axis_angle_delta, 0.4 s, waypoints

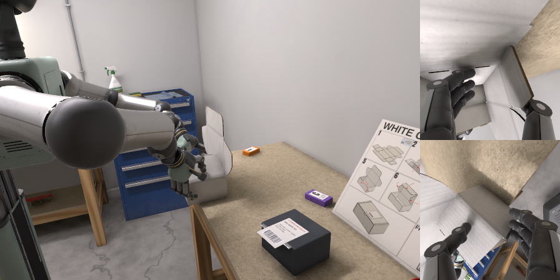R 491 -124 949, 44 47 -77, -69 -37 -62, 69, tips 0 -44 145, 23 43 147, 0 43 147, -23 45 147. L 570 89 903, 31 -72 -62, 95 18 27, 55, tips 0 37 145, 23 -35 146, 0 -36 147, -23 -36 147. Base. Camera 315 -933 1367, 26 91 -33, 95 -30 -7

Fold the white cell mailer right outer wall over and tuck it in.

right position: 0.4 1.3 -0.9; rotation: -0.92 0.33 0.22 14.5; gripper: 7.0; thumb: 0.0 -0.1 0.0; index: 0.0 0.1 0.0; middle: 0.0 0.1 0.0; ring: 0.0 -0.4 0.0
left position: -0.5 0.2 -2.2; rotation: 0.81 -0.56 -0.15 1.0; gripper: 5.3; thumb: 0.0 -0.2 0.0; index: 0.0 -2.7 0.2; middle: 0.0 0.0 0.0; ring: 0.0 0.0 0.0
base: 0.0 0.0 0.0
